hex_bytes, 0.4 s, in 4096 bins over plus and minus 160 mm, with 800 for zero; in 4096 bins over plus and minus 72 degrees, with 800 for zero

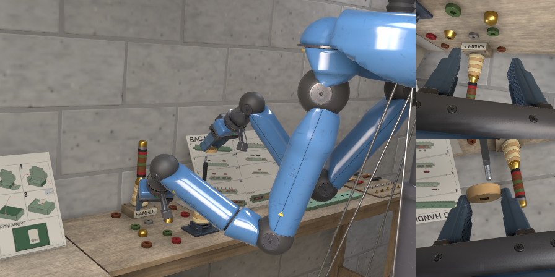R 33 336 1542, -48 69 53, -74 0 -67, 40. L -129 493 1389, -19 69 69, -96 0 -26, 63. Base. Camera 622, 2 20 98, 100 -8 0

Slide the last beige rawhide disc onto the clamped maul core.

7E086285F8027FF8079EC800800800800800800538800800800
